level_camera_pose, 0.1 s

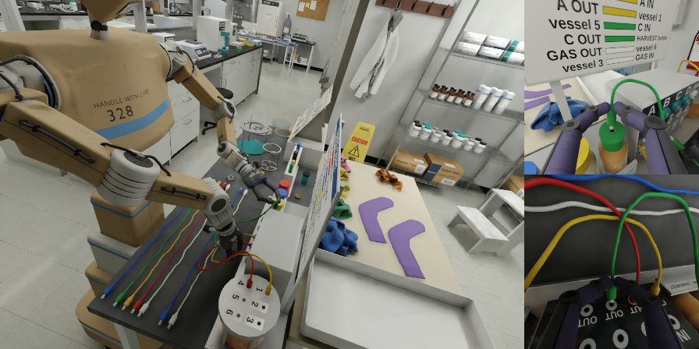R 28 708 538, 32 93 17, 27 -26 93, 2, tips 0 -9 146, 0 10 147. L 140 571 666, 69 18 -70, -71 0 -70, 2, tips 0 10 146, 0 -9 147. Base. Camera 752, 9 57 82, 99 -16 0
R507677385532593517527474593002t500500500i500500500 L535643416569518430429500430002t500500500i500500500 B500500500

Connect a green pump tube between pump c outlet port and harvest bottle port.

R509677384532593517527474593000t500506498i500492497 L535644416569518430428500430001t500495498i500509497
